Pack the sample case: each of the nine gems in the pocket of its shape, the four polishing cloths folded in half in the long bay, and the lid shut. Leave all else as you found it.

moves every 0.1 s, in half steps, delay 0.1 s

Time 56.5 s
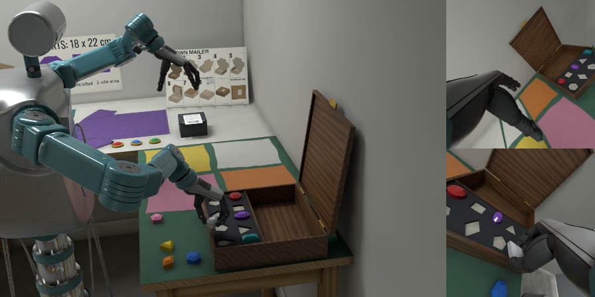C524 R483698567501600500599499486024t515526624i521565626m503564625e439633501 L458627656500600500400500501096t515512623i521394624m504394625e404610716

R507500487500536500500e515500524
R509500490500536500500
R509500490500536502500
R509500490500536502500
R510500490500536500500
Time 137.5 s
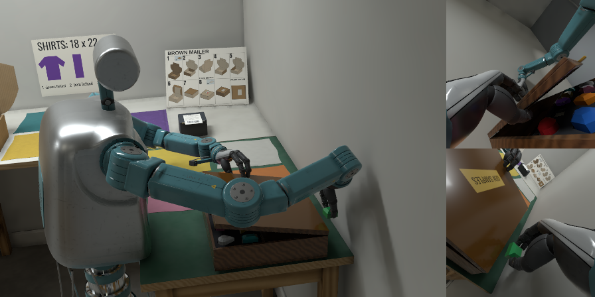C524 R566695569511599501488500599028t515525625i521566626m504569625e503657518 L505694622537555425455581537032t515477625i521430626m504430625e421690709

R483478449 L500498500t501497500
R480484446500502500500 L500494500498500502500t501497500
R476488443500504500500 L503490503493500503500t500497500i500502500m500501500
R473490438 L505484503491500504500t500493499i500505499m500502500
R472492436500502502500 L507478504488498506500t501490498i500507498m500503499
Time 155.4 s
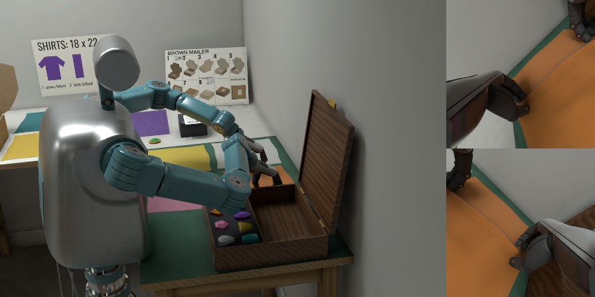C524 R527722645500600500599500515027t515526624i521567625m504570625e497678568 L519722694500600500401500485012t516464622i521438624m504435624e431653720

Rt501518495i500489497 Lt500501500i500501500
Rt501513496m500495499
Ri500495499m500496500 Lt500495499i500504499m500503500
R500500500t499488505i500506503m500502502 Lt501489497i499508498m500505499
Ri500504503m500499502 Lt501488497i499508498
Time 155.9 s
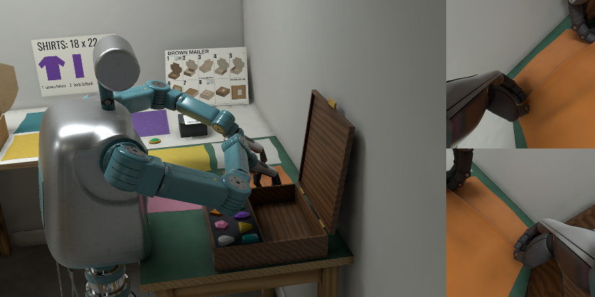C524 R527722645500600500599500515002t516544620i521558623m504564623e496679568 L519722694500600500401500485010t516463622i521440624m504437624e431653720

Rt499494503i500502501m500501501 Li500506498m500503499
Rt500508498i500495499m500497500 Lt500496499i500504499m500502500
Rt501511497i500494498m500496499 Lt500499500i500503500m500501501
Rt501512496i500493498m500496499 Lt500497499i500505499m500501500
Rm500496499 Lm500502500
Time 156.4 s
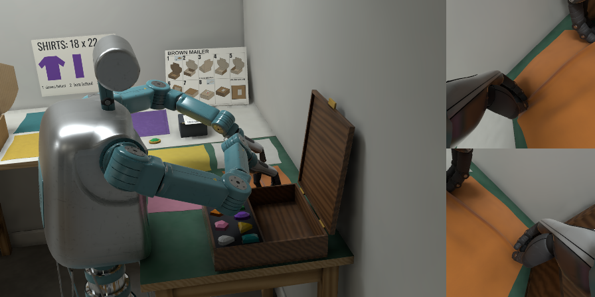C524 R527722645500600500599500515003t516541622i521557624m504562625e496678568 L519722694500600500401500485000t516457621i521443624m504442624e431653720

Rt501510496i499493497m500496498 Lt501491497i500508498m500503499
Rt501510496i499492497m500496499 Lt501490496i499508497m500503499
Rt501511496 Li499509497m500503499
Lt501489496
Ri500491497m500498500 Li499510497
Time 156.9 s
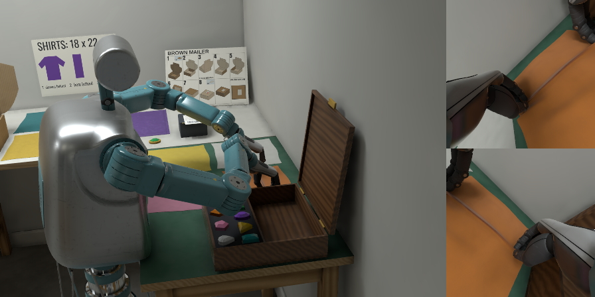C524 R527722645500600500599500515000t516544622i521556624m504557623e496679568 L519722694500600500401500485000t516457622i521444624m504446623e431653720

Rt501511496 Lm500502500
Lt501489496
Rt501511495i499490496m500498499 Lt501488495i500511496
Rt501512495 Lm500502500
Rm500498499 Lt501487495
Li499511496
hold
Rt501508497i499492498m500499500 L498504500500500502500t501488495
R498498500500500502500t501506498i499493498m501500500 L498502500499500504500t500494498i499507498m501500500
R496498499499500506500t501505498i500494498 L496500501499500506500t499504501i500500499m500495501
R496498499499500506500t501500500i500497499m500502501 L496500501499500506500t499508502i500497500m500494502
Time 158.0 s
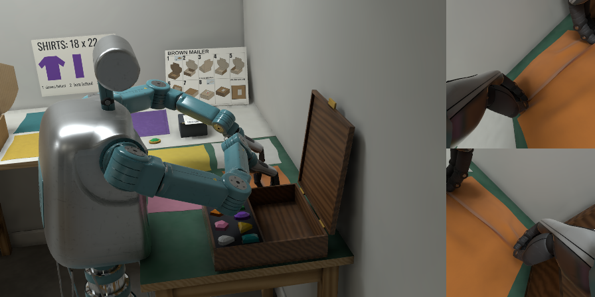C524 R526722645498600500599502515000t515544622i521556625m505556623e497678568 L519722693498600499401498485000t516458623i521444625m504447624e432653720

R496498499499502506500t500492501i500503500m499505501 L494500499499500506500t499511502i500495501m500492502
R496500501t499488502i500506501m499506502 L496500499t500511502i500494501m500495501
R494500501t500488502i500506501e503496497 L496500499t500507500m500495500
R494500499t500490501i500507501m500506501 L494500499t500503500i500495500m500495500
R494500499t500495500m500504500 L494500499t500502500i500495500m500494500
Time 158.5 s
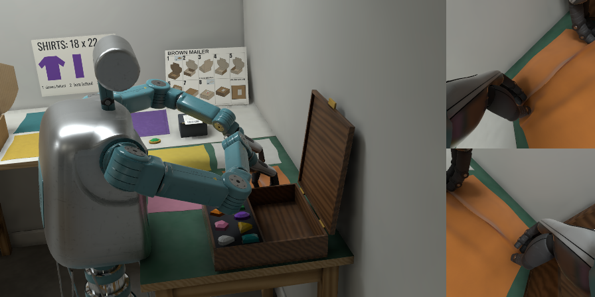C524 R525722645496600499599505515014t515532624i521561625m504562625e497678568 L518722693496600499401496485015t515469624i521439625m504439625e432652720

R494500499t500494500i500506500m500507500 L496500499t500504500i500494500
R494500499t500497500i500503500m500505500 L496500499t500506500i500494500m500496500
R494500499t500494500i500506500m500506500 L494500499i500497500
R494500499i500504500 Lt500502500i500499500
hold
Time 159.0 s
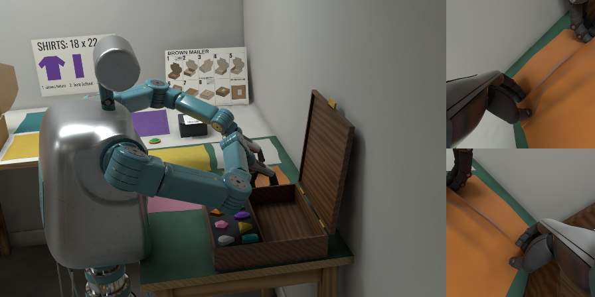C524 R524722645496600499599505515029t515525624i521569626m504570625e497678568 L516722693496600499401496485027t515474624i521431625m504432625e431652720

Rm500501500
hold
hold
R500502500502500492500 L498502500501500494500
R498504500503500486500 L498502500503500488500
R496504499503500488500 L496504499503500488500e488502508
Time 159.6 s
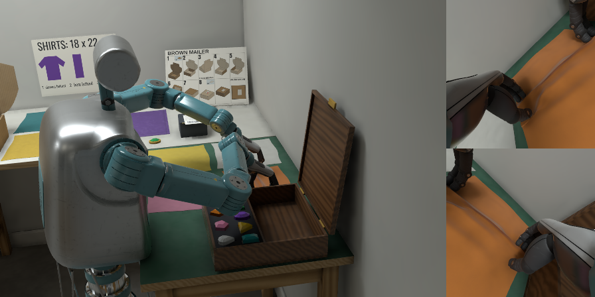C524 R523722645499600500599501515033t515523624i521571625m504571625e497678568 L516722693499600500401499485027t515474624i521432625m504432625e430653721

R498504500502500492500t500502500i500498500m500498500 L498504500502500490500t500498500i500502500m500502500
R502506500t500505500i500496500m500499500 L500506500t500495500m500501500
R504506501t501511498i500492498m500497499 L503506503t501490498i500506499m500503499
R506506501500500498500t502519496i500488497m500494499 L505506503t502482495i500510497m500505498
R510506502t502517496i500491498 L506506501500500498500t502480494i500511497m500506498
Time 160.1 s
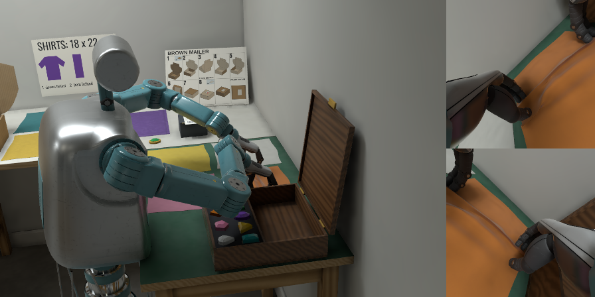C524 R523722645504600501599496515026t515526624i521565624m504569625e496680567 L516722693504600501401504485020t515470624i521436625m504434625e428653722

R508504500t500495501i500502502m500497501 L506504501m500505499
R506502499t500496502i500504502m500501501 L504500501i500505499m500503500
R506502499498500498500t500503500i500498500m500498500 L504500501t500495499m500503500
R504502501t501514496i499490496m500495498 L504500499t500494499i499505499m500503500
R504504501t501515495i499489496m500494498 L504500501t500493498i499506498
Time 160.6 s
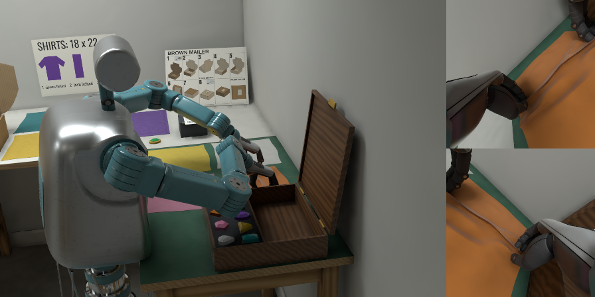C524 R525722645506600501599494515013t516534623i521560624m504564625e497679567 L517723693505600501401505485000t517456620i521442623m504441623e429654722

R506502501t501512496m500495498 L504500501500500498500t500493498i499508498m500503500
R504500501i500493498 L504500501t501492497
R506500501 L504502501i500509497m500503499
R506500501500500498500m501498500 L504502501t501491497i500510497
R506500501t500510497i500492498m501497500 L504502501
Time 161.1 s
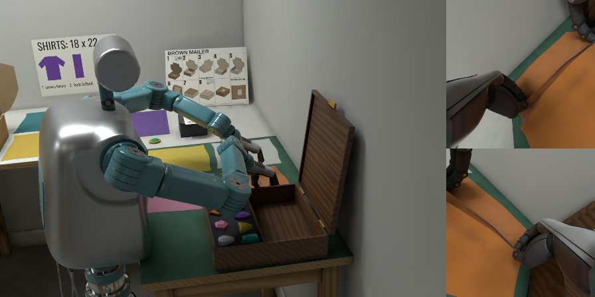C524 R526722645506600501599494515002t517541621i521557624m504559623e497679567 L518723693506600501401506485000t516456621i521442624m504444623e429654721

R506502501 L506502501500500498500m500502500
Ri499491497 Lt501489496
R504502501t501511496i499490497m500496500 L504502501i500510496m500502500
Rt501512495m500496499 Li499511496m500503499
hold
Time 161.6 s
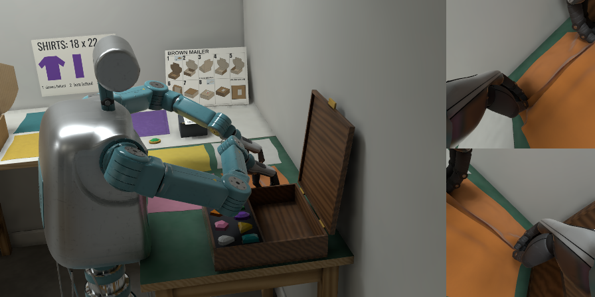C524 R527722645507600501599493515001t516541622i521556624m505557624e497679568 L519722694507600501401507485000t517456622i521443625m504445623e429654721

Rt501513495i500490496m500496499 Li499511496
Lt501488495
Rt501514495
Ri499490496
L502502500500500502500t500491497i500509497m500501500
Ri499489496m500496498 L506500501499500506500t500494498i500507498
L508500502498500510500t500495498i500506498m501500500
L510502502497500512500t499501500i500503499m500498501
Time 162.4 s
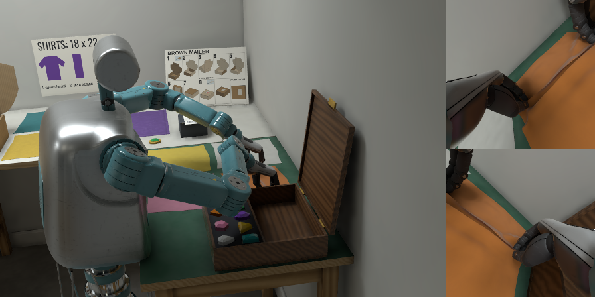C524 R527722645507600501599493515000t516541623i521555625m504556624e497679568 L520722694504600501401504485000t516457622i521443625m504446624e430654721

Rt501515494 L508502502498500510500t499509502i500496500m500493501
L508500502500500508500t499511502i500494500m500492501
L508500500501500506500t499513502i500492501m500492501
L508502500i500491501m500492501
R500504498 L508502502i500492501m500493501
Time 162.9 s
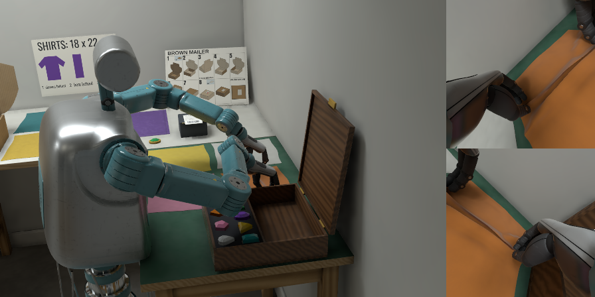C524 R527722645507600501599493515000t516541623i521555625m504556624e497679568 L521722694497600500401497485015t515468624i521439625m504438624e434652718

L508502502t500504500i500490501m500491501
R500504498500500500500 L508502502t500504500i499490501m500492501
L506502501t500505500i499489501m500491501
L506504501t500505500i500490501m500492501
L508504502t500505500i500491500m500492500
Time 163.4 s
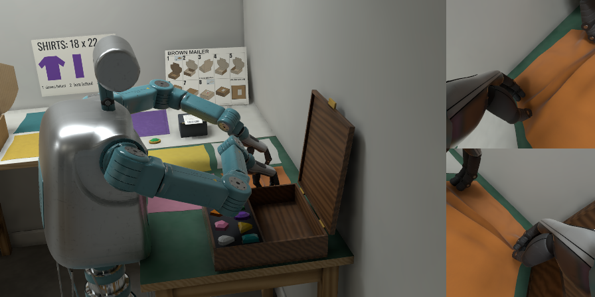C524 R527722645507600501599493515000t516541623i521555625m504556624e497679567 L523722694497600500401497485031t515475624i520429625m504429625e435652717

L508504502t500505500i500491500m500492500
L508504502t500505500i500491500m500492500
hold
Li501495500
L502500500m500498501
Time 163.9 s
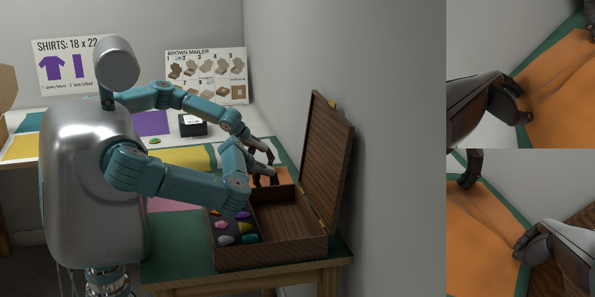C524 R527722645507600501599493515000t516541623i521555625m504556624e497679567 L524722694497600500401497485046t515481624i521421625m504420625e436652717

L502490500500500498500i501498500m500500501
L500484500501500496500i501500500
L498486500499500496500i500505500m500504500
L498492500499500496500i500506500m500504500
L500496500500500498500i499505500m500504500
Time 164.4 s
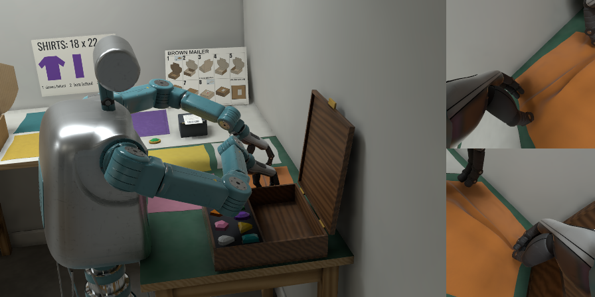C524 R527722645507600501599493515000t516541623i521555625m504556624e497679567 L524719694499600500401499485046t515482624i522421625m504422626e435652717

hold
hold
hold
L495502497500500498500m500501500
L491502494501500496500t501495499i500503500m500502499e490496506
L487504493t500498500i500502500m500503500e490496506
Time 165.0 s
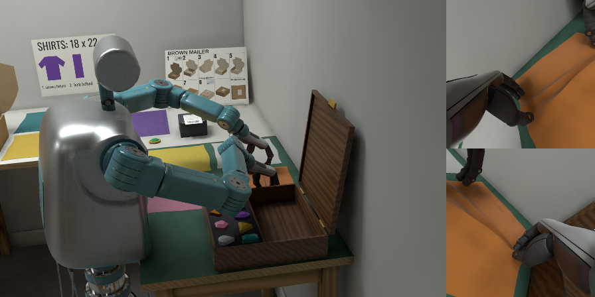C524 R527722645507600501599493515000t516541623i521555625m504556624e497679567 L524719694500600500401501485042t515482624i521425625m504425626e434652718

L489506493500500498500t500496500i500504500m500505500
L493512496t500497500i500504500
L496514499t500495500m500501500
L498514500t501488498i500508499m500503499
L500512500t500497500i500503500m500503500
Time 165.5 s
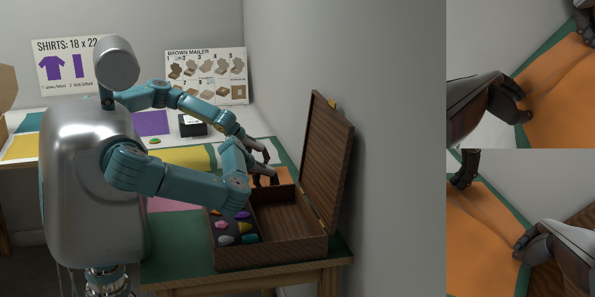C524 R527722645507600501599493515000t516541623i521555625m504556624e497679567 L521721693502600500401502485032t515477624i521430625m504430625e433652719

L500508500t500497500i500503500
L498504500t501492498i500506499m500505499
L494504499t501484496i500511497m500508498
L494504499t501484495i500511497
L494502499t501489497i500508498m500506499
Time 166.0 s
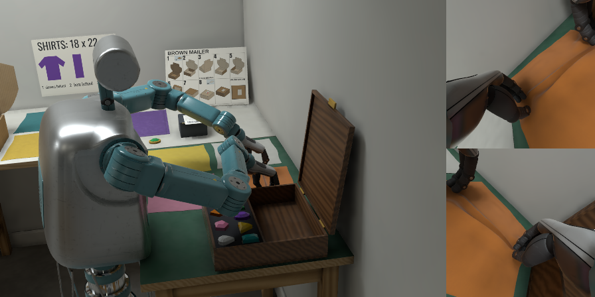C524 R527722645507600501599493515000t516541623i521555625m504556624e497679567 L521722693502600501401502485013t516465622i521439624m504435624e433653719

L496502501t500494498m500505499
L496502501i500504499
L496502499t500495499i500505499m500503500
L494502499t501494499i499506499m500503500
L494502499500500500500t501493498i499507498
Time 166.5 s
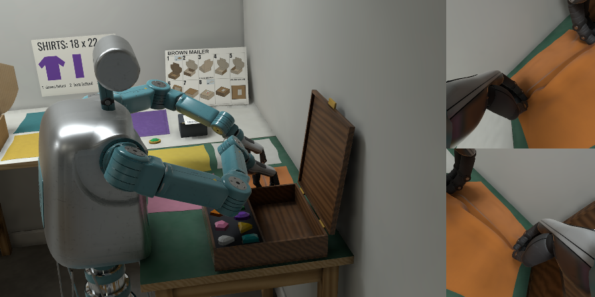C524 R527722645507600501599493515000t516541623i521555625m504556624e497679567 L520722693502600500401502485000t516457620i521444623m504442623e432653720

L494504501t501492497i499508497m500504499
L494504501i500509497
L494504499
Lt501491497
L497504497i499509497m500502500
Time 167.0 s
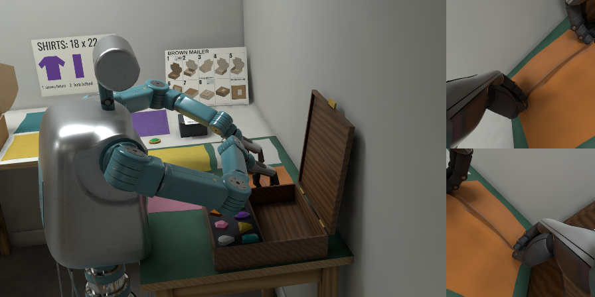C524 R527722645507600501599493515000t516541623i521555625m504556624e497679567 L518722693503600501401503485000t516457621i521444624m504446623e430653720

L496504499
L496504499t501490496i499510496
Lt501489496m500503499
Li500511496
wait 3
Lt501489495m500503499
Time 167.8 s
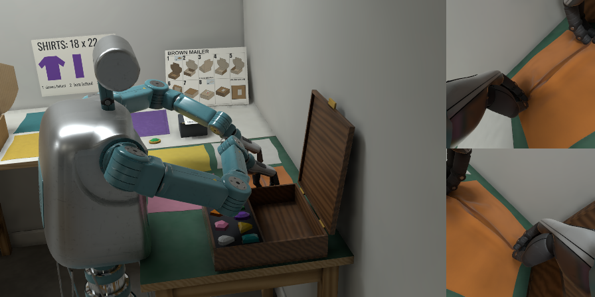C524 R527722645507600501599493515000t516541623i521555625m504556624e497679567 L518722692503600501401503485000t516456622i521444625m504448623e430653721

Li499512496
hold
R500502500 L500504500t501488495
R500500500 L500502500
R500494500 L500496498
R500490500 L500492498500500500500t501487495i499512495
R500486500500500502500 L502486498
R500484500m500496499 L504484501
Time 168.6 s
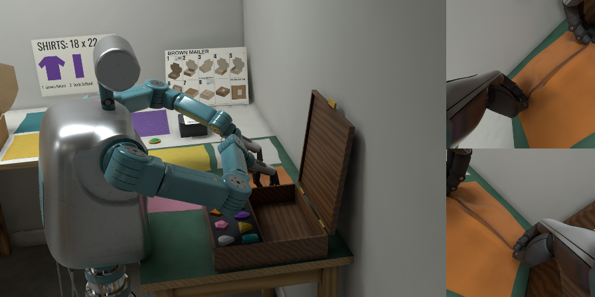C524 R527721645506600501599493515000t516542623i521555625m504555624e497679567 L518721692503600501401503485000t516457622i521445625m504449623e430653721

R500482502 L504482501500500498500m501503499
R500480502 L504478501
R500476502 L504474501
R498472500500500502500 L504472499
R498470500i499489495e510482500 L502472498500500498500e500480502
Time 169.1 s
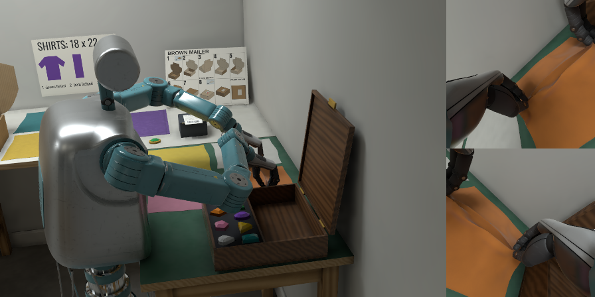C524 R527715646506600501599494515000t516542623i521555625m504555624e498676568 L519715692504600501401504485000t516457622i521445625m505449623e430650721

R500470500e510480500 L502470500
R500472500 L502472500
R500478500i499489496 L502478500
R500486500 L502486500
R500492500 L502492500
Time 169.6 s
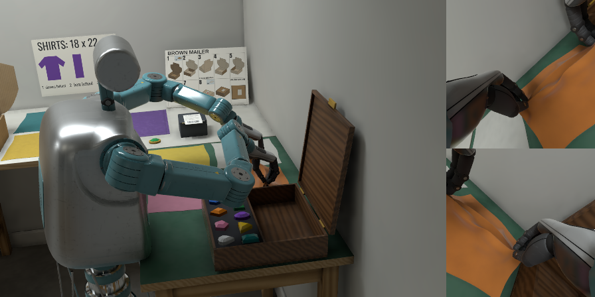C524 R527708645505600501599495515000t515542623i522554625m504555624e499673568 L519709692505600501401505485000t516457622i521445625m505449623e430646722

Rt502515494 L502496500
R500498500 L500498498
L500498498
Ri498489495
R500500500m500496498
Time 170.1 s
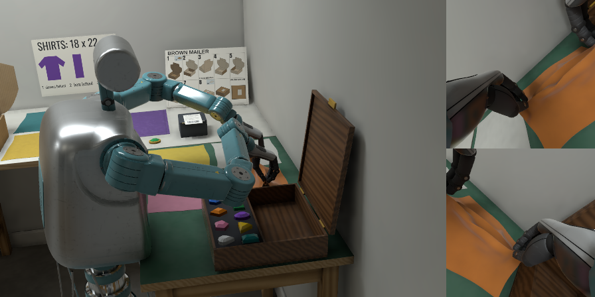C524 R527708645505600501599495515000t515542623i522554625m504555624e500672569 L520708692505600501401505485000t516457622i521445625m505449623e430646722

hold
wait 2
R500496500500500498500 L500496500500500498500
R500490500501500496500 L498490502499500496500
R498480498501500494500 L498480502499500494500
R498470498502500492500 L498470500502500490500
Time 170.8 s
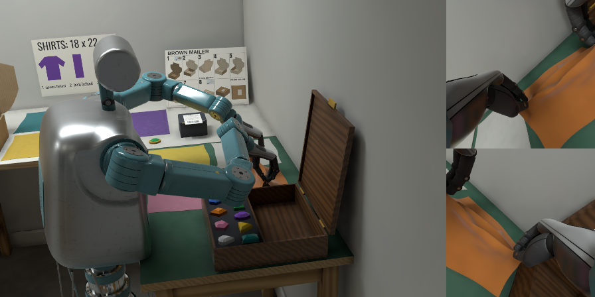C524 R527707645506600501599494515000t515542623i520555625m504554624e500672569 L520707692506600501401506485000t516457622i521445625m505449623e429646722

R498462498503500488500 L500462500503500488500
R498458500501500488500 L498458502503500488500
R498456500501500488500 L498456502503500488500
R498456500503500488500 L498456500501500488500
R499456496503500486500 L498458498501500488500
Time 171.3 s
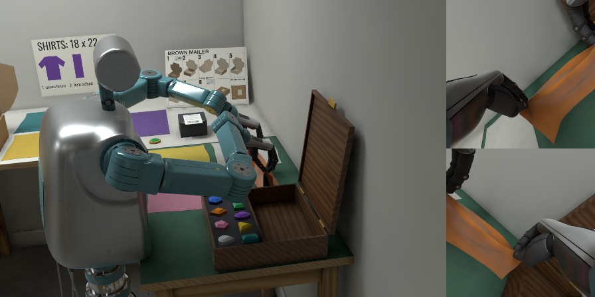C524 R527697645516599502598484515000t515542623i520555625m504554624e501669569 L519697692516599503402516485000t516457622i521445625m505449623e425643724

R499458494501500486500 L499458496503500486500
R500460490501500488500e510478494 L500460492503500486500e489486504
R501462488501500488500e509478490 L500462490503500488500
R500464484501500488500e509482488 L501464486501500488500
R500466482503500488500e507486485 L500464482501500488500
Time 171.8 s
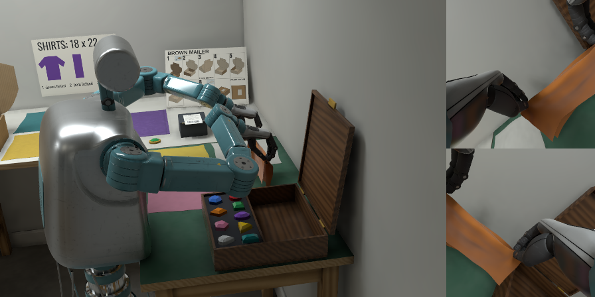C524 R527685643528596504595471514000t515542623i520555625m504554624e503663567 L520685691528596505405528486000t516457622i521445625m505449623e422640726

R502468482503500488500 L500466482503500488500
R502464482503500488500 L503466480503500488500
R501468476500500490500 L503470476502500490500
R503474470500500492500 L505474470500500492500
R508482457501500494500 L506480456499500494500
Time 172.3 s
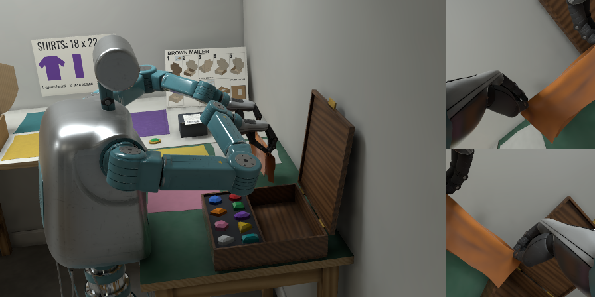C524 R528677638537593506592462514000t515542623i520554625m504554624e505660563 L520677686537593506408538486000t516457622i521445625m505449623e422639725

R510488447501500496500 L509488445501500496500
R513494435e510498439 L512494437
R514498431e510498430 L514498431500500498500
R514498429e504500427 L514498429
R515500427e501504426 L515500427
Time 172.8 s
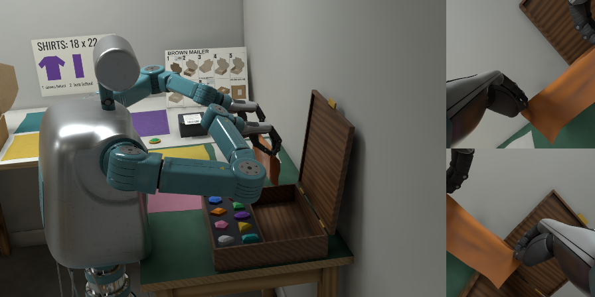C524 R530674624540591506590459514000t515542623i520554625m504554624e507660549 L523674671540591506410541486000t516457622i521445625m505449623e432639720

R515500427500500498500e495504423 L515498427
R515500427e493498424 L513500427
R514498429 L514498429500500498500
R514500429 L514500429e546494451
R514500429 L514500429e542492450
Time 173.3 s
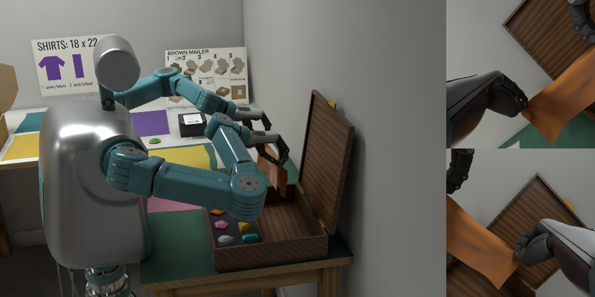C524 R534674603541591507590458514000t515542623i520554625m504554624e505660525 L527674651541591506410542486000t516457622i521445625m505449623e448638706

R515498427 L513498427e541494446
R512500429500502500500 L513498427e540498443
R514500429 L514500429e535498445
R513502433 L515502436
R512502437 L512502439500500498500
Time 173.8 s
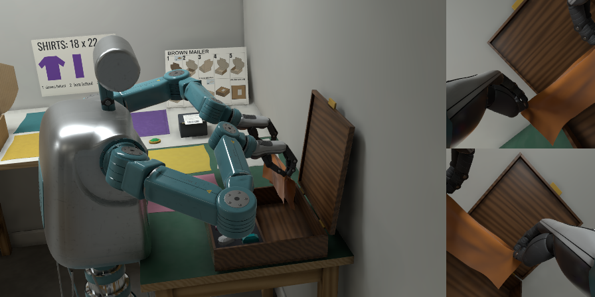C524 R537673586541591506590458513000t515542623i520554625m504554624e498658508 L530673634541591506410542486000t516457622i521445625m505449623e456637694

R512506449 L510506449
R511508460 L511508460
R512512468 L512512468
R511512472 L511512472
R510512476500500498500 L510512476
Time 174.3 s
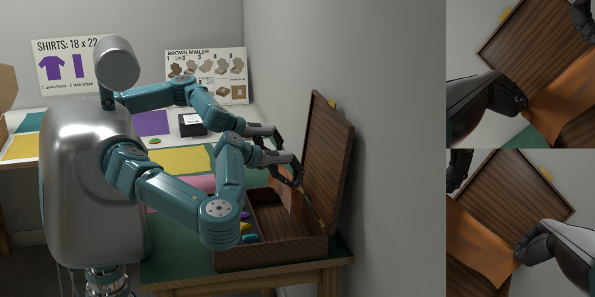C524 R540675573541591506590458513000t515542623i520554625m504554624e489656495 L533675621542591506410542486000t516457622i521445625m505449623e461639682

R507510479 L506512481e506500481
R505508487 L503508486
R504504493 L504504493
hold
R500502498 L500502498
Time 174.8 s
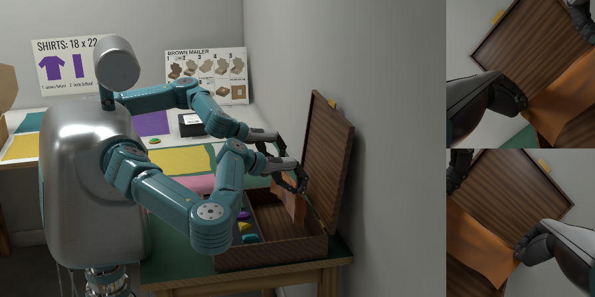C524 R542677569542591507590458513000t515542623i520554625m504554624e485655491 L535677616542591506411542486000t516457622i521445625m505449623e463640678

hold
hold
hold
hold
hold
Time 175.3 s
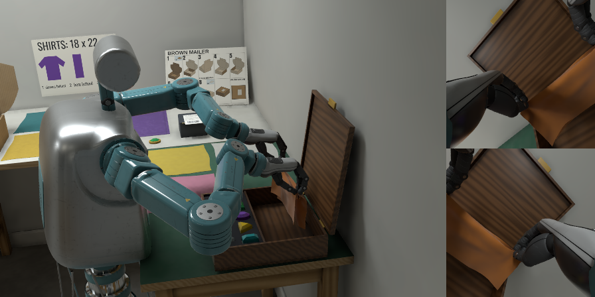C524 R542678569542591507590458513000t515542623i520554625m504554624e485655490 L535678616542591506410542486000t516457622i521445625m505449623e463640677

hold
hold
hold
hold
hold
